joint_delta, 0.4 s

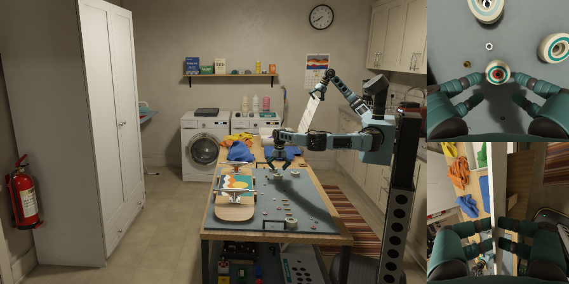R joints 118 67 -70 80 -85 111 -1, 483 -419 410, 42 13 -90, -86 -27 -44, 0, tips 19 -7 107, 19 5 108, -19 6 108, -19 -7 108. L joints 92 37 -97 80 -87 84 -115, 549 190 70, 0 0 -100, -93 -38 0, 45, tips 19 31 115, 19 -30 115, -19 -31 114, -19 31 114. Torso joints 688. Base. Camera 54 1954 738, 45 -85 -26, -88 -47 -1

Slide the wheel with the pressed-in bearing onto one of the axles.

R500502501503501499501500t500509492i500487491m500486489r500517481 L453489471485469435507501t500500500i500499500m500499500r500500500 T501 B500500500
